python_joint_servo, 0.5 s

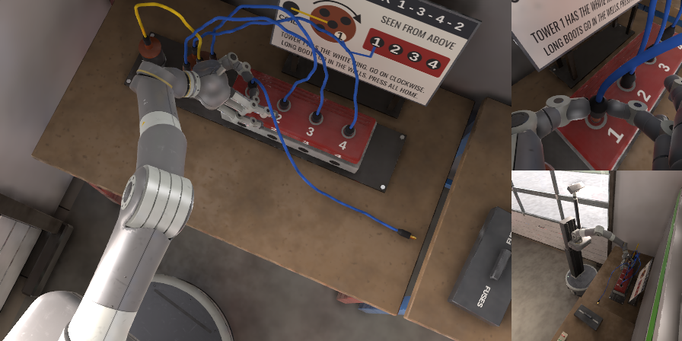R joints -2 59 33 87 99 -78 60, 795 124 151, 64 -50 -59, -62 -78 -1, 16, tips 0 -19 158, 30 94 177, 0 21 161, -30 94 177. Torso joints 801. Base. Camera 360 -190 1507, 19 13 -97, 58 -81 0
arm.servo_j([-0.043, 1.024, 0.583, 1.515, 1.734, -1.356, 1.042])
arm.gripper.move(0.016)
arm.move_thumb(0.000, -0.019, 0.158)
arm.move_index(0.030, 0.094, 0.177)
arm.move_middle(0.000, 0.021, 0.161)
arm.move_ring(-0.030, 0.094, 0.177)
torso.move(0.801)
base.move(0.000, 0.000, 0.000)

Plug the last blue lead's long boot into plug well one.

arm.servo_j([-0.070, 1.087, 0.553, 1.489, 1.697, -1.357, 1.068])
arm.gripper.move(0.001)
arm.move_thumb(0.000, -0.005, 0.150)
arm.move_index(0.030, 0.094, 0.176)
arm.move_middle(0.000, -0.005, 0.147)
